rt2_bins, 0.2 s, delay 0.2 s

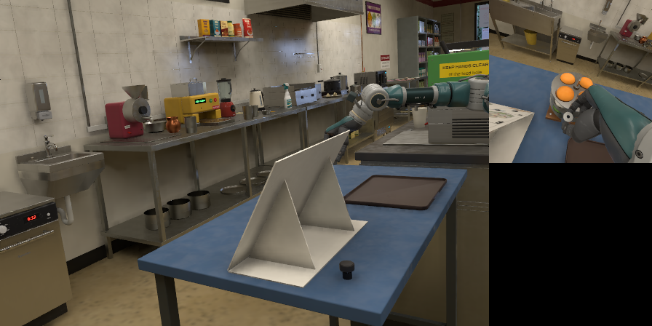R 605 -247 162, 6 36 -93, 99 -17 0, 8, tips 15 30 124, 15 60 125, 7 45 63, -11 43 56, -22 42 51. Base. Camera 63 1018 440, 56 -80 -20, -83 -55 -9

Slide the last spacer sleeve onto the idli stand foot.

0 159 123 145 128 128 115 255 128 128 128 128 128 128 128 128 128 128 128 128 128 128 128 128 128 128
